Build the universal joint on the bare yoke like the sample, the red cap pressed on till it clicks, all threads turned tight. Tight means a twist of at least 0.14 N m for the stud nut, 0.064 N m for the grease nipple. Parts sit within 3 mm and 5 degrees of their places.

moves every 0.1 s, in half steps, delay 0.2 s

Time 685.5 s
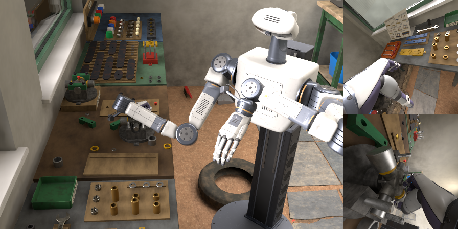C532 R470752644566575502496500600021t515523624i515572625m507545563r490543556l478542551e514736590 L544695507500600500566500575096t515512623i521394624m504394625r487393622l472396602e626659476

hold
hold
hold
Rt504531489i505467488
Rt501511498i501488498
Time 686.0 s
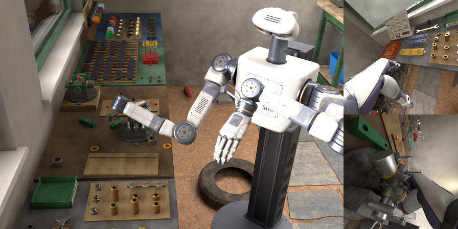C532 R468752644566575502497500600021t514523624i515572625m507545563r490543556l478542551e512734589 L544695507500600500566500575096t515512623i521394624m504394625r487393622l472396602e626659476

Rt500499500i500501500
Rt500497500i501503500
Rt500496500i500505500
Rt501492500i501507500m500499505r500498503l500498504
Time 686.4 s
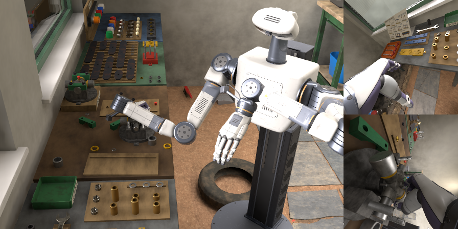C532 R468752644566575502497500600024t514521624i514574626m507545563r490543556l478542551e512734589 L544695507500600500566500575096t515512623i521394624m504394625r487393622l472396602e626659476

Rt501495500m500499506r500499503l500499503
Ri501500500m500500506r500498506l501498506
Rt500501500i500498500m500500506r500499504l501499504
Rm500500505l500500503
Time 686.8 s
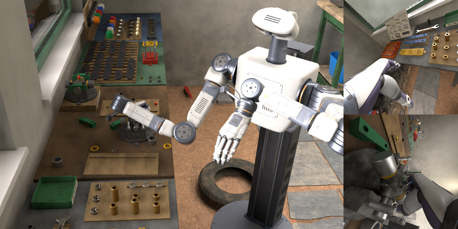C532 R468752644566575502497500600033t515514624i515581626m507544568r490542559l478540554e512734589 L544695507500600500566500575096t515512623i521394624m504394625r487393622l472396602e626659476

Rr500500502l500500502
Rr500500502
Rr500500502
R500498500r500500502l501500501
R500486500e495486486
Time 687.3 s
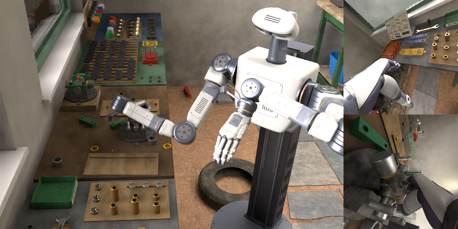C532 R468752644566575502497500600031t515515624i515579626m507544574r490541564l478539559e512734589 L544695507500600500566500575096t515512623i521394624m504394625r487393622l472396602e626659476

R500470500m500500501r500499501e488472475
R500446498e484466477
R500426500e478458476
R500426500e478452472
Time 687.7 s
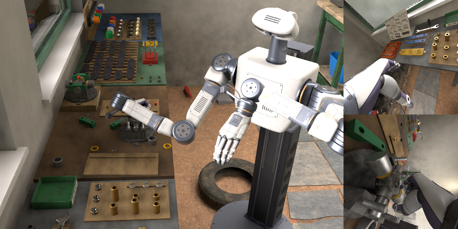C532 R468748644566575502497500600031t515515624i515579626m507544574r490540566l479539559e510731586 L544695507500600500566500575096t515512623i521394624m504394625r487393622l472396602e626660476

R500440500e482462479
R500466500500500498500
hold
hold
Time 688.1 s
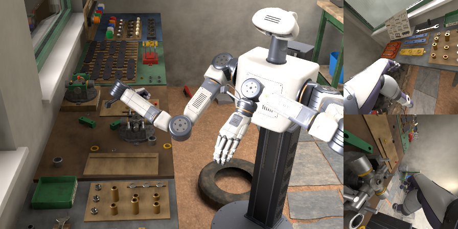C532 R468734644566575502497500600031t515515624i515579626m507544575r490540566l479539559e506722581 L544695507500600500566500575096t515512623i521394624m504394625r487393622l472396602e626660476

hold
B499501500
B493507500
B483517501
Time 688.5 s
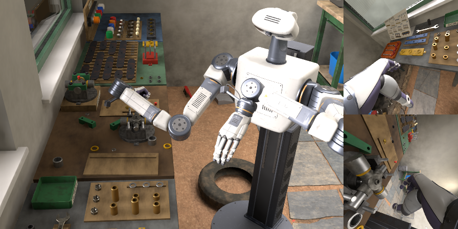C532 R468733644566575502497500600031t515515624i515579626m507544575r490540566l479539559e506721581 L544695507500600500566500575096t515512623i521394624m504394625r487393622l472396602e626660476

B475526502
B473528502
B477523501
R498502500 B488512501
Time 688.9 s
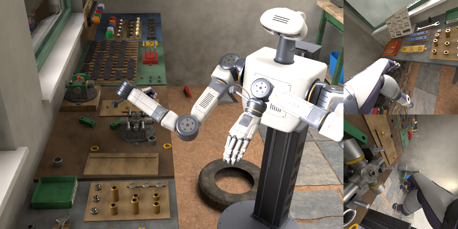C532 R479734644566575502497500600031t515515624i515579626m507544575r490540566l479539559e515722581 L555695508500600500566500575096t515512623i521394624m504394625r487393622l472396602e635660476

hold
hold
hold
hold
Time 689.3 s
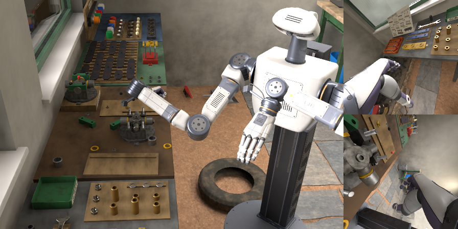C532 R486733644566575502497500600031t515515624i515579626m507544575r490540566l479539559e524722581 L562695508500600500566500575096t515512623i521394624m504394625r487393622l472396602e645660477

hold
hold
hold
hold
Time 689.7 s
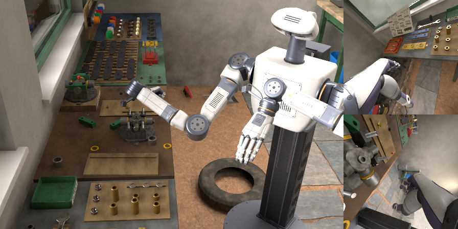C532 R486733644566575502497500600031t515515624i515579626m507544575r490540566l479539559e523722581 L562695508500600500566500575096t515512623i521394624m504394625r487393622l472396602e644660477

Rt500498500i500502500m500500502
Rt500491501i502511501m499502517
Rt500481501i505520501m498517538
Rt500477499i506521499m499550545
